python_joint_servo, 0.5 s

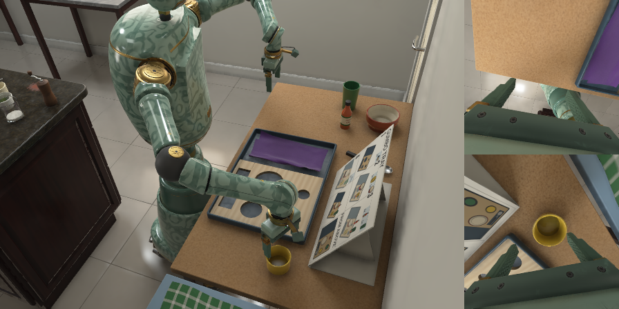R joints 74 69 -89 74 -115 84 -157, 451 -527 88, 0 1 -100, -67 -74 -1, 98. L joints 98 50 -108 122 112 -91 86, 380 202 167, 0 0 -100, -25 -97 0, 100. Torso joints 399. Base. Camera 486 -1242 1111, -15 72 -68, 99 14 -8
right.servo_j([1.293, 1.208, -1.553, 1.288, -2.015, 1.460, -2.745])
right.gripper.move(0.098)
left.servo_j([1.718, 0.865, -1.879, 2.134, 1.946, -1.589, 1.497])
left.gripper.move(0.100)
torso.move(0.399)
base.move(0.000, 0.000, 0.000)

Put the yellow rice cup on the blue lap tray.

right.servo_j([1.291, 1.217, -1.553, 1.222, -2.005, 1.466, -2.786])
left.servo_j([1.720, 0.861, -1.880, 2.134, 1.948, -1.592, 1.503])
